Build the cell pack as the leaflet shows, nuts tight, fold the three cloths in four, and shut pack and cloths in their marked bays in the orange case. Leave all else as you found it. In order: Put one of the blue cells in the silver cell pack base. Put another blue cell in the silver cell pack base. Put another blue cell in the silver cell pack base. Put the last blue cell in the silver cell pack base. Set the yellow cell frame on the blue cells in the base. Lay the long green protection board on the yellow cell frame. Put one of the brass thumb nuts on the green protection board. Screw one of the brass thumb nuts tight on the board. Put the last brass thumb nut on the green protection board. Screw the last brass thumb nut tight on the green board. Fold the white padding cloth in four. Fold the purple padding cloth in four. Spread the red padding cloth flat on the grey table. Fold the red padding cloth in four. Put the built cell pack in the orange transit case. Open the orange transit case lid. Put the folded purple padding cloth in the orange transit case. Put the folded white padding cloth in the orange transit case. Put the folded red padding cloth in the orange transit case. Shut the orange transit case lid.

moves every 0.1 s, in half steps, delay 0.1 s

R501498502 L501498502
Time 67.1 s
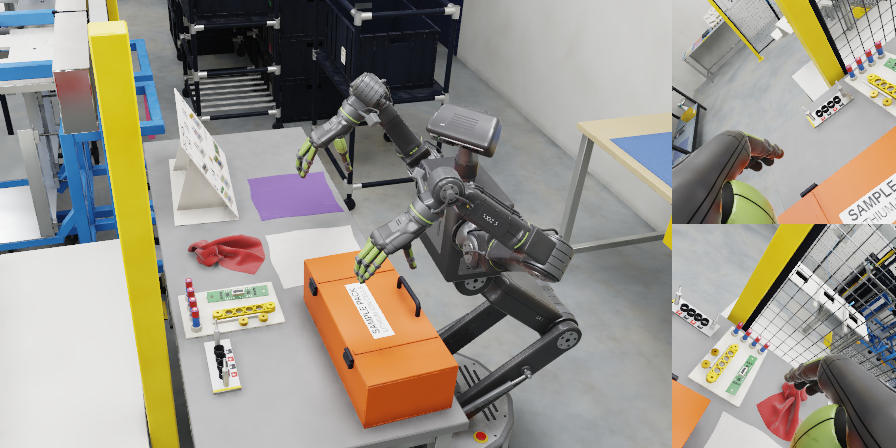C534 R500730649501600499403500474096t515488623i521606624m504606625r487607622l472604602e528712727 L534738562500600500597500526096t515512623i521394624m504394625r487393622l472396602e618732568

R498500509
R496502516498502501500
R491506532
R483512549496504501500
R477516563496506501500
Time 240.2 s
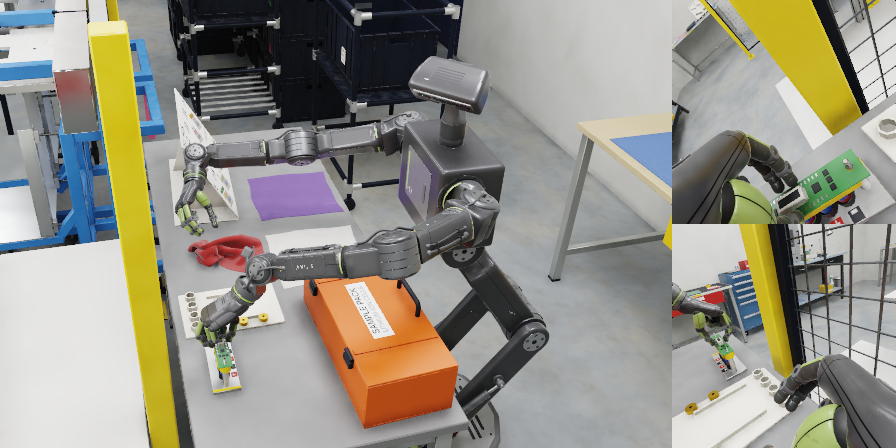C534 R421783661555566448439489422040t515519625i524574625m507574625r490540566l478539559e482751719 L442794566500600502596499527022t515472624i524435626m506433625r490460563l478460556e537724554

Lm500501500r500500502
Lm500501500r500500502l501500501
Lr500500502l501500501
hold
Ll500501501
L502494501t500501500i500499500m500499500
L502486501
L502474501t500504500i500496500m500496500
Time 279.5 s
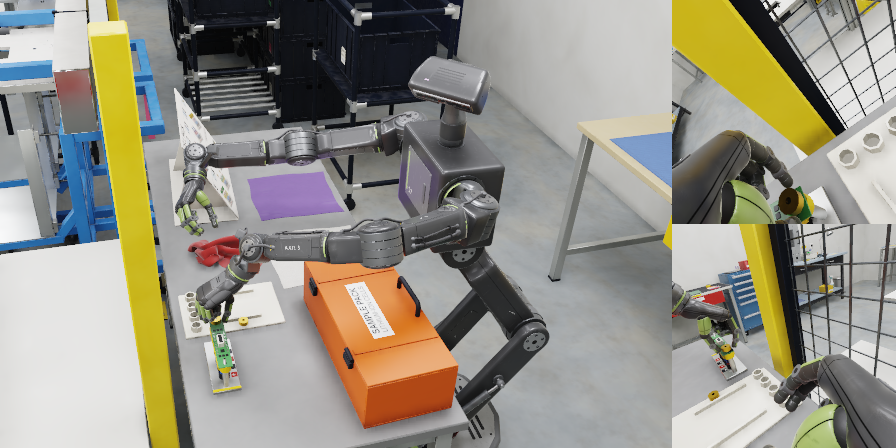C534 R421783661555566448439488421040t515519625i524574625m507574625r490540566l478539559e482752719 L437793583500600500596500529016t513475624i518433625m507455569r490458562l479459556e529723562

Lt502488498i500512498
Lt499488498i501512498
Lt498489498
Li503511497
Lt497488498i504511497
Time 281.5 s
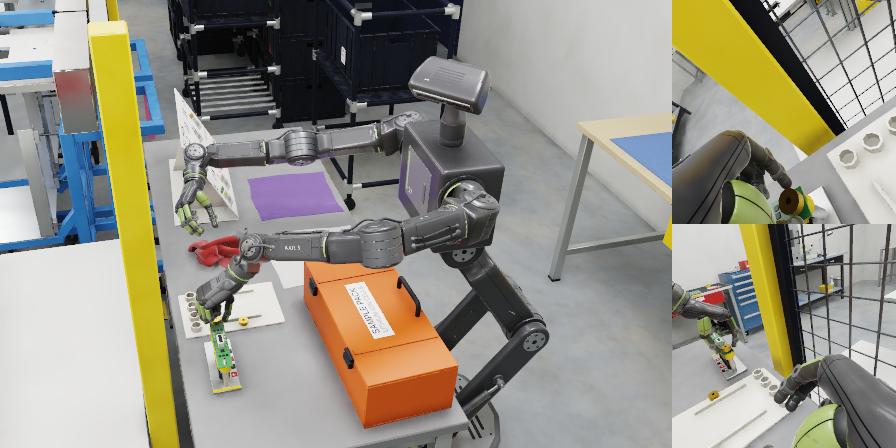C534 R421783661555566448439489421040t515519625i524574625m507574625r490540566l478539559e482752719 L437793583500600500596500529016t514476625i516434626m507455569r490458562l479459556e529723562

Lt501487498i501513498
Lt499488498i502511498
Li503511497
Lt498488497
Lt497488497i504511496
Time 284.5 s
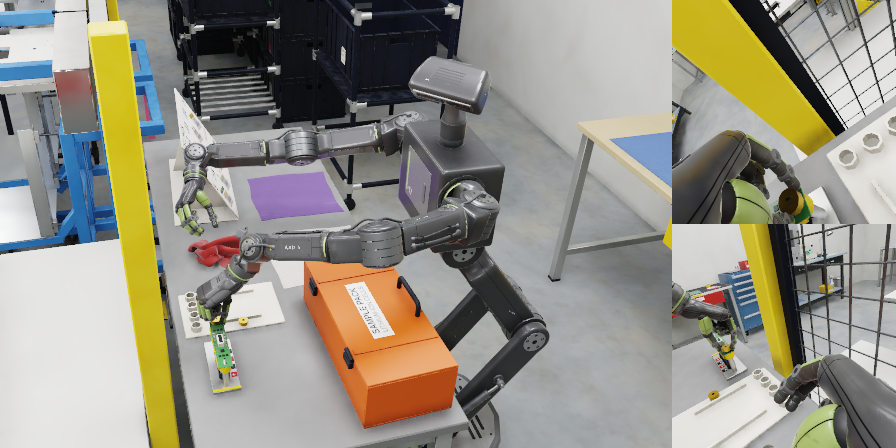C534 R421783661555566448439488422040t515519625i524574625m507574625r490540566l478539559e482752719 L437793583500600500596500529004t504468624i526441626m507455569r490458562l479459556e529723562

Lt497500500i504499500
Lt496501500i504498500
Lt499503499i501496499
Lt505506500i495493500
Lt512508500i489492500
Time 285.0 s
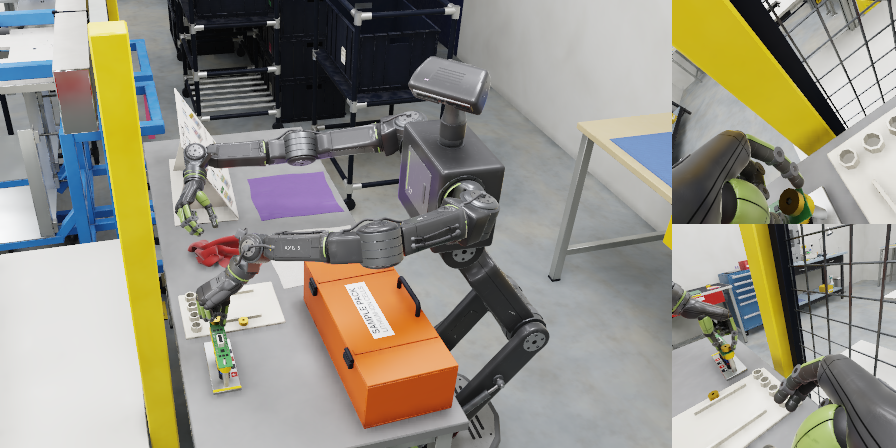C534 R421783661555566448439489421040t515519625i524574625m507574625r490540566l478539559e482752719 L437793583500600500596500529006t500469624i530440625m507455569r490458562l479459556e529723562

Lt514507500i486494500
L502498501t510502499i490500499
Lt506495499i496506499
Lt502489498i500511498
Lt501487498i501512498
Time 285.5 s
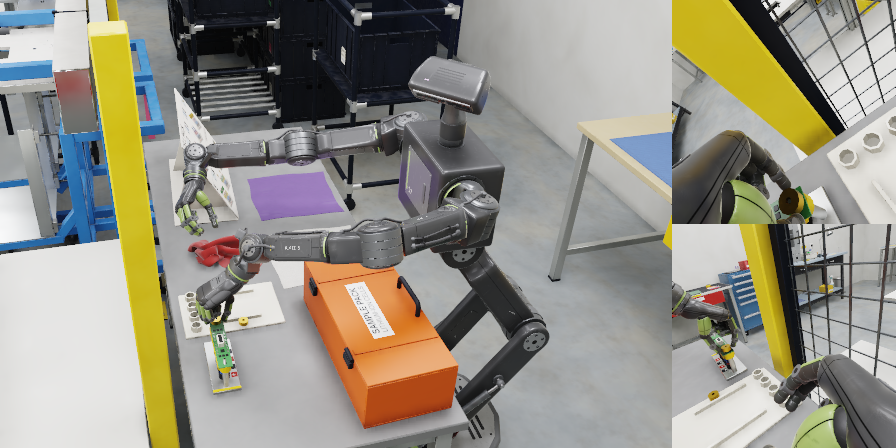C534 R421783661555566448439489421040t515519625i524574625m507574625r490540566l478539559e482752719 L437793583500600500596500529012t515473624i516436625m507455569r490458562l479459556e529723562

Lt498489498
Lt498489498i502511498
Lt498489498i504511497
Lt497488498i505511497
Lt497487498i505512497
Lt497486498i504512497
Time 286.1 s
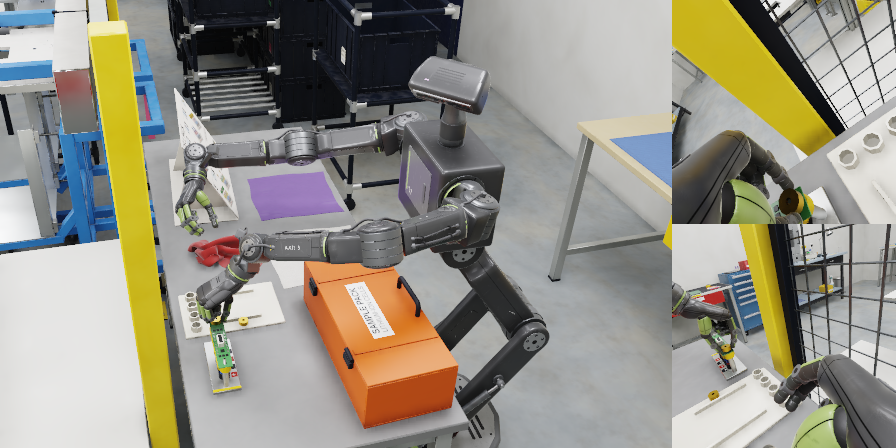C534 R421783661555566448439489422040t515519625i524574625m507574625r490540566l478539559e482752719 L437793583500600500596500529010t511472625i519438626m507455569r490458562l479459556e529723562

Lt498485498i502513497
Lt500485498
Li499512496
Lt497498499i503501499
Lt496501500i505498500
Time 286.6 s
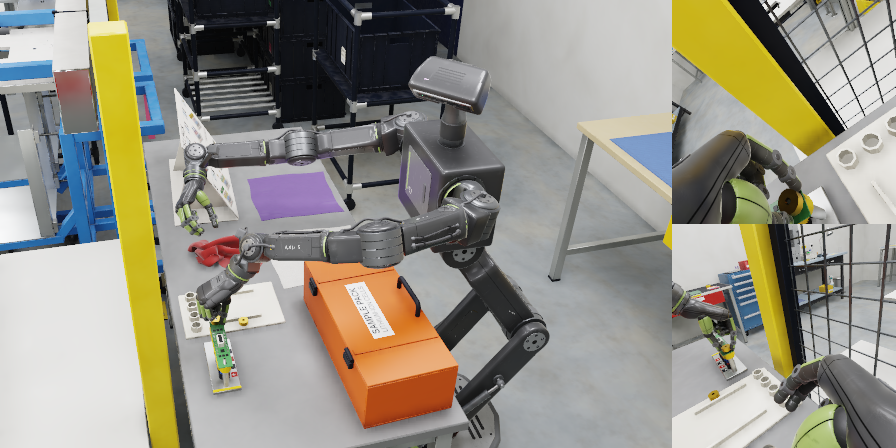C534 R421783661555566448439488422040t515519625i524574625m507574625r490540566l478539559e482752719 L437793583500600500596500529003t503467625i527442626m507455569r490458562l479459556e529723562

Lt497503500i503496500
Lt502505500i498494500
Lt509507500i491493500
Lt514507500i486493500
Lt512503500i488497500
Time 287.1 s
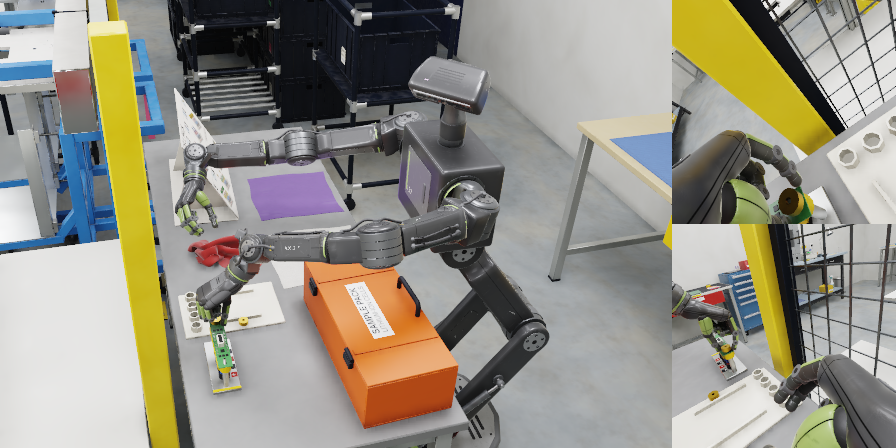C534 R421783661555566448439489421040t515519625i524574625m507574625r490540566l478539559e482752719 L437793583500600500596500529011t503472625i527436626m507455569r490458562l479459556e529723562

Lt508498499i494503499
Lt504491498i499510498
Lt502488498i501513498
Lt499488498i501511498
Lt498489498
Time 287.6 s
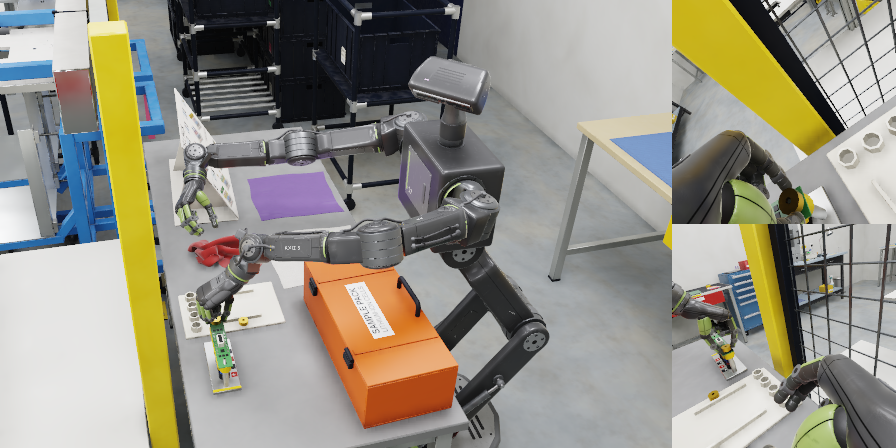C534 R421783661555566448439489422040t515519625i524574625m507574625r490540566l478539559e482752719 L437793583500600500596500529011t515472624i516437625m507455569r490458562l479459556e529723562

Lt498489498i503510497
Lt497488498i504511497
Lt497487497i505511496
Lt497486497i504512496
Lt498486498i503512497
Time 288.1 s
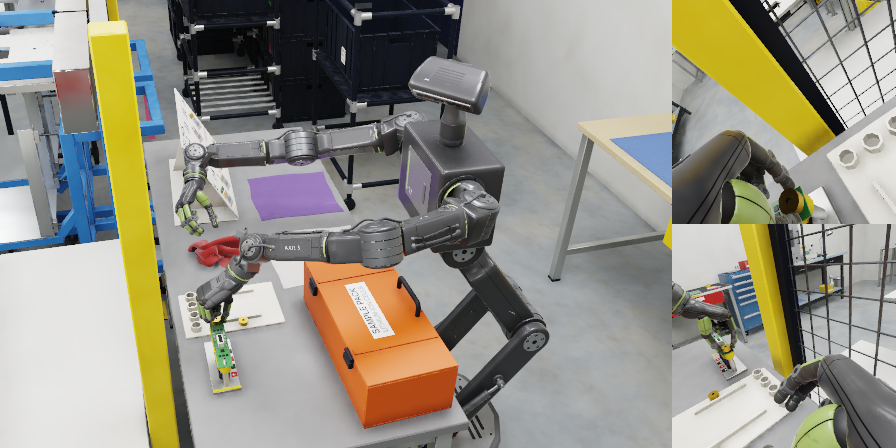C534 R421783661555566448439489422040t515519625i524574625m507574625r490540566l478539559e482752719 L437793583500600500596500529009t511471625i520438626m507455569r490458562l479459556e529723562

Lt499485498i501512497
Li500512497
Lt497497500i503502500
Lt495500500i504499500
Lt496501500i504498500
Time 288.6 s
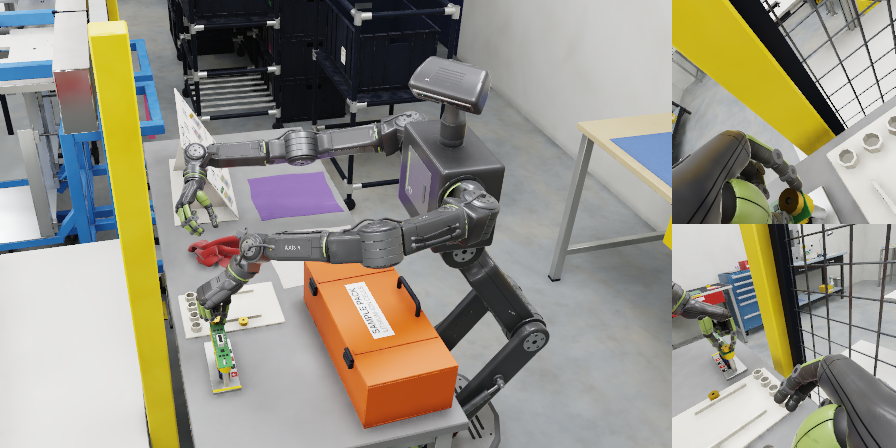C534 R421783661555566448439489422040t515519625i524574625m507574625r490540566l478539559e482752719 L437793583500600500596500529004t503468625i528442626m507455569r490458562l479459556e529723562

Lt500503500i500495500
Lt507507500i494493500
Lt513508500i488493500
Lt514506500i487495500
Lt509500499i491500499
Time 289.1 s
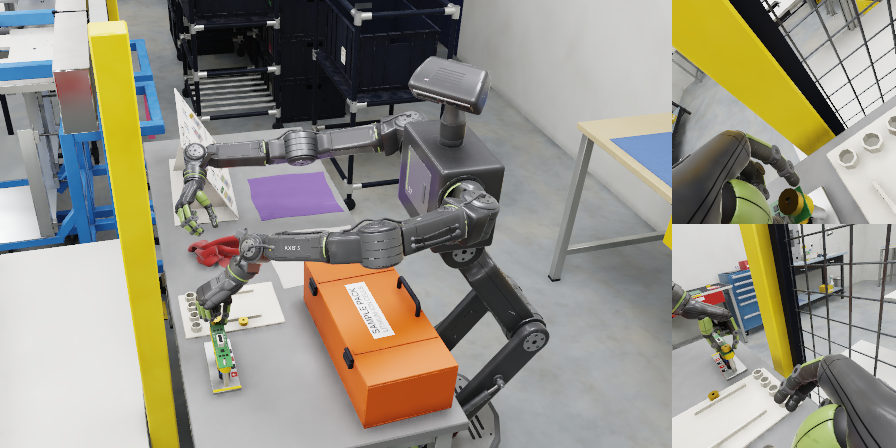C534 R421783661555566448439489421040t515519625i524574625m507574625r490540566l478539559e482752719 L437793583500600500596500529013t506473625i524435626m507455569r490458562l479459556e529723562

Lt504493499i496507499
Lt502488498i500512498
Lt499488498i501512498
Li502511497
Lt498489497i503511497
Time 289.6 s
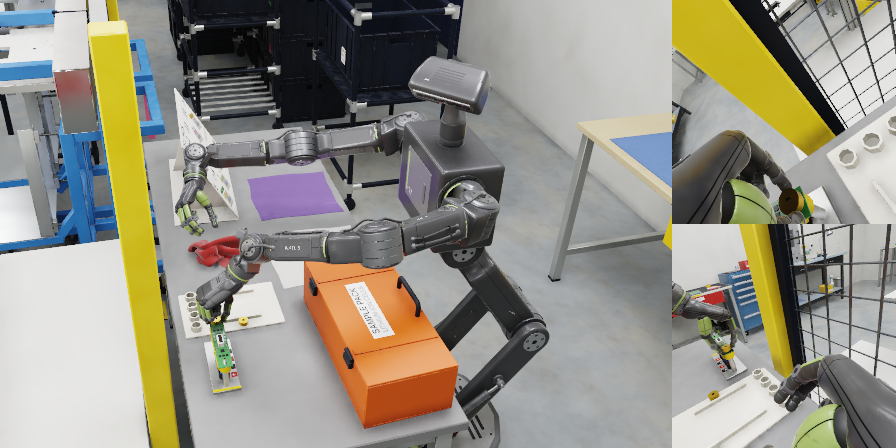C534 R421783661555566448439489422040t515519625i524574625m507574625r490540566l478539559e482752719 L437793583500600500596500529011t515472625i516437626m507455569r490458562l479459556e529723562

Lt497488497i504511497
Lt496487497i504511497
Lt497487498i504512497
Lt497486498i503512497
Lt499486498i502512497
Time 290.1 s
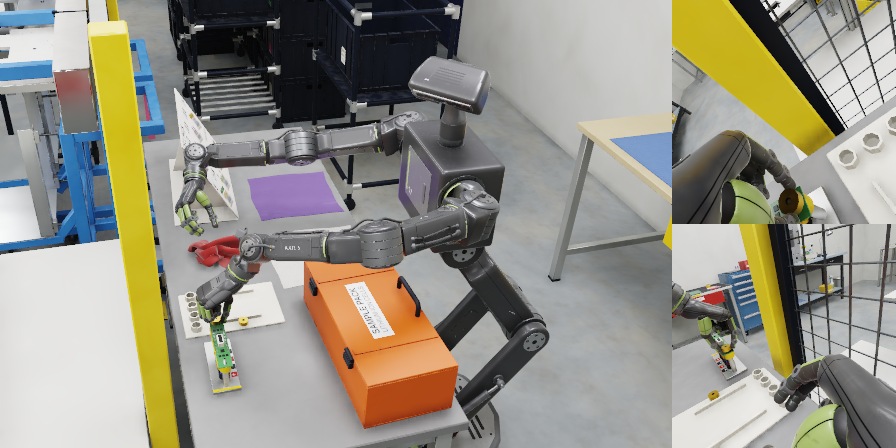C534 R421783661555566448439489422040t515519625i524574625m507574625r490540566l478539559e482752719 L437793583500600500596500529009t509471624i521439626m507455569r490458562l479459556e529723562

Lt500486498i500512497
Lt497496500i503502500
Lt496499500i504500500
Lt496501500i505498500
Lt498502499i502497499
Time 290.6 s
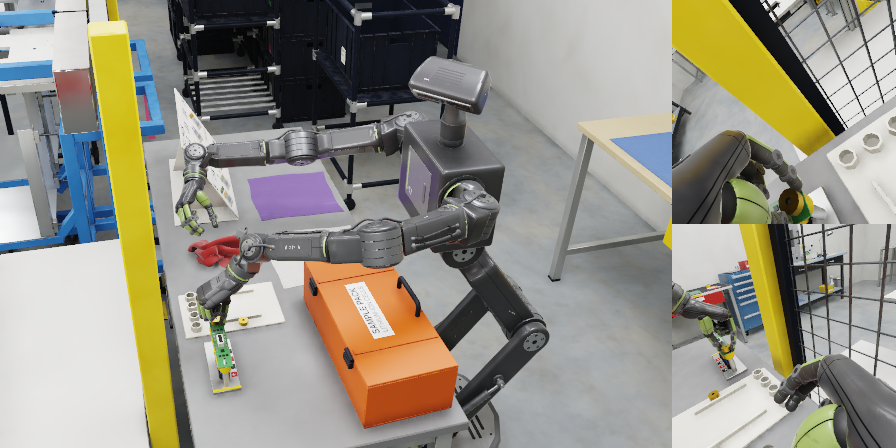C534 R421783661555566448439489422040t515519625i524574625m507574625r490540566l478539559e482752719 L437793583500600500596500529004t501468625i528442626m507455569r490458562l479459556e529723562

Lt504506500i497494500
Lt511507500i490493500
Lt514507500i486494500
Lt511503499i489498499
Lt506496499i494504499
